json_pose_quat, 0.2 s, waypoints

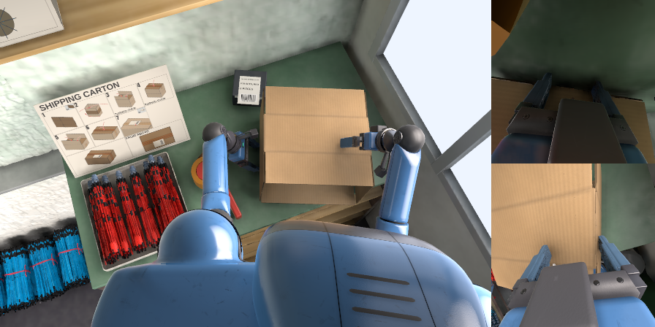R 591 -73 211, 23 42 -88, 35 -88 -33, 94. L 541 237 18, 15 -56 -81, 97 26 0, 80. Base. Camera -25 109 1416, 35 10 -93, 28 -96 0
{"right": {"position": [0.591, -0.073, 0.211], "rotation": [0.194, -0.957, -0.152, -0.152], "gripper": 0.094}, "left": {"position": [0.541, 0.237, 0.018], "rotation": [0.243, 0.579, 0.756, -0.187], "gripper": 0.080}, "base": [0.000, 0.000, 0.000]}

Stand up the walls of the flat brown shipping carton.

{"right": {"position": [0.591, -0.073, 0.203], "rotation": [0.189, -0.958, -0.159, -0.146]}, "left": {"position": [0.530, 0.277, 0.063], "rotation": [0.247, 0.578, 0.754, -0.188], "gripper": 0.052}}
